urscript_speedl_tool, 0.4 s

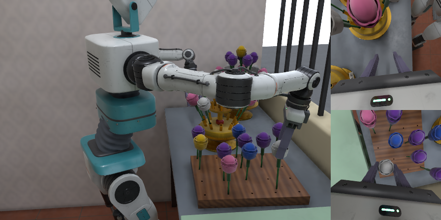R 368 515 914, -18 98 7, 31 -1 95, 53. L 136 562 1517, 8 91 -41, -98 1 -19, 54. Base. Camera 704, -1 36 93, 100 3 0

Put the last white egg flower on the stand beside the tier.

speedl(in_tool([-0.018, 0.228, -0.070, -0.16, 0.20, -0.17]), a=5) # right
rq_move(159) # right
speedl(in_tool([0.000, 0.000, 0.000, 0.00, 0.00, 0.00]), a=5) # left
rq_move(147) # left
set_base([0.000, 0.000, 0.000])
